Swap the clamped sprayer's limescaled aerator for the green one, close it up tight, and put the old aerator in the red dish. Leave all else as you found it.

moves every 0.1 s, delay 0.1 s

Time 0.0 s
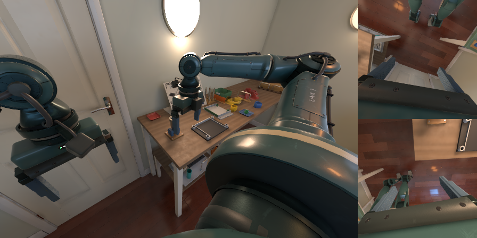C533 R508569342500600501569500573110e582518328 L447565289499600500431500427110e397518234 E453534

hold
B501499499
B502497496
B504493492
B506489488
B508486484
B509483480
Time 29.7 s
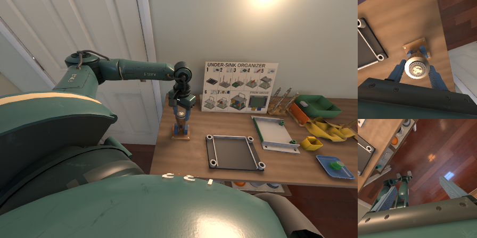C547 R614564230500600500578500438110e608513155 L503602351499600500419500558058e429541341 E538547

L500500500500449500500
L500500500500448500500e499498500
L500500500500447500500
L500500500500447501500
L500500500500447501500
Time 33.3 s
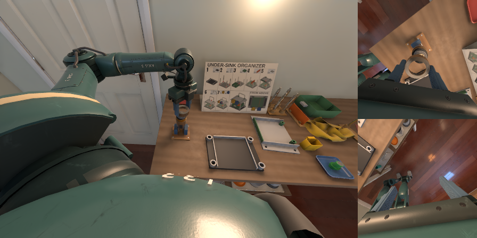C547 R614564230501600500578500438110e608513155 L505590346501600500575500566058e430539341 E538547

L517518451499504500500e523503507
L514532459499504500500
L511544469
L507552479500502500500
L505554486
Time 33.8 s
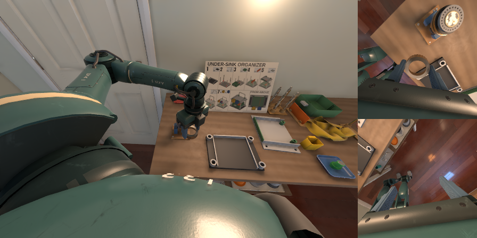C547 R614563230501600500578500438110e607512155 L513602323500600500579500561058e441543345 E538547

L503552492
L501547496
L500536499
L500524500e502509498
L500516500e502504499
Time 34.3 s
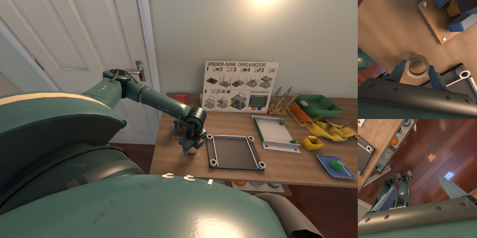C547 R614563230501600500578500438110e607512155 L514628319500600500580500560058e446555343 E538547

L500512500e501502500
L500507500
hold
L500500500499500500500
hold
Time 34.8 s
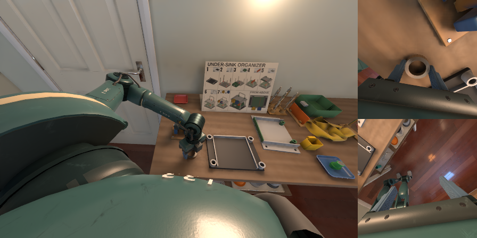C547 R614564230500600500578500438110e608513155 L514634319500600500580500560058e447557343 E538547

hold
L500501500500500500510
hold
hold
hold
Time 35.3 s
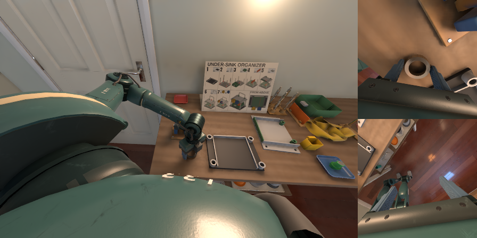C547 R614564230500600500578500438110e607512155 L514634319500600500580500560068e447557343 E538547

L500498500
L500489500
L500477501
L500465501
L499455502
